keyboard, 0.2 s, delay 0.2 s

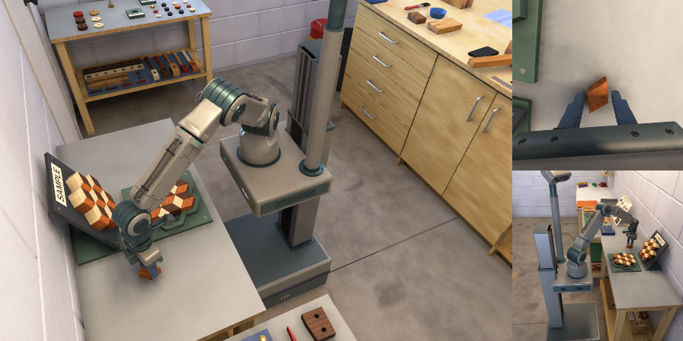R -278 955 569, 0 100 0, 71 0 -71, 42. Base. Camera 993, 1 71 70, 100 -2 0

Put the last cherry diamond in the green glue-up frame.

> x20
